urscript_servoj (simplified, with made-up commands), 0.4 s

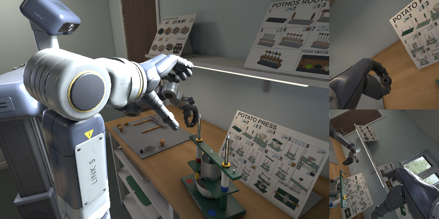R joints 81 70 -5 102 117 -102 -34, 321 -360 539, 67 23 -71, 36 73 58, 96, tips 15 -12 123, 21 106 124, 4 106 125, -13 107 122, -28 104 102. L joints 25 58 -62 92 18 -101 63, 569 145 213, 1 1 -100, -91 -41 -1, 23, tips 15 -28 124, 24 -67 126, 6 -66 125, -10 -43 56, -22 -42 51. Torso joints 710. Base. Camera 192 -739 675, 25 90 -37, 96 -28 -6
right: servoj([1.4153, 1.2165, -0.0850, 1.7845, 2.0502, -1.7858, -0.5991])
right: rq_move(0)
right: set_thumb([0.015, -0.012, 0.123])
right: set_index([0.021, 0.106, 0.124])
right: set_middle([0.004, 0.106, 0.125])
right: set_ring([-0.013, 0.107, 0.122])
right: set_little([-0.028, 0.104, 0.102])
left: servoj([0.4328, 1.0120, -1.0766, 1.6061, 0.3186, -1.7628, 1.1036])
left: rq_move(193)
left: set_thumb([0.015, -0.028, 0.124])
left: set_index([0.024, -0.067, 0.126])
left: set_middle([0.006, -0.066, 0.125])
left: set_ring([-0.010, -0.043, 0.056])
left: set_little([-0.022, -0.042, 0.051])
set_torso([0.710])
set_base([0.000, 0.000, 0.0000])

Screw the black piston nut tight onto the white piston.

right: servoj([1.4159, 1.2174, -0.0841, 1.7835, 2.0517, -1.7863, -0.5986])
left: servoj([0.0686, 1.1892, -1.0003, 1.2981, 0.3078, -1.8752, 1.3170])
left: rq_move(232)
left: set_thumb([0.016, -0.039, 0.121])
left: set_index([0.023, -0.061, 0.124])
left: set_middle([0.006, -0.061, 0.124])
left: set_little([-0.021, -0.042, 0.051])
set_base([0.000, 0.000, 0.0001])
